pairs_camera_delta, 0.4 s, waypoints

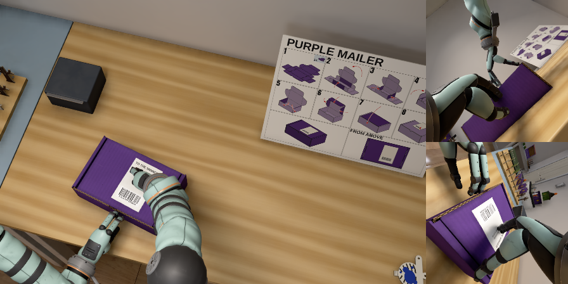R -135 99 1324, 28 9 96, -86 -41 29, 81, tips 13 -11 103, 16 87 105, 4 90 105. L -226 195 1327, 35 -38 86, -28 83 48, 22, tips 13 -22 105, 18 -56 105, 4 -57 105. Base. Camera 1346, -1 -39 -92

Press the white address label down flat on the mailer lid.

R: position x=-13 y=+25 z=-6 rotation rx=-4.0 ry=-0.9 rz=+0.1 thumb thumb_x=+0 thumb_y=+0 thumb_z=+0 index index_x=+5 index_y=-3 index_z=+1 middle middle_x=+0 middle_y=-1 middle_z=+0 | L: position x=+0 y=+0 z=+0 rotation rx=+0.0 ry=-0.1 rz=-0.1 grip=+1 thumb thumb_x=+0 thumb_y=+0 thumb_z=+0 index index_x=+0 index_y=+0 index_z=+0 middle middle_x=+0 middle_y=+0 middle_z=+0 | base forward=+0 left=+0 turn_left=+0.0
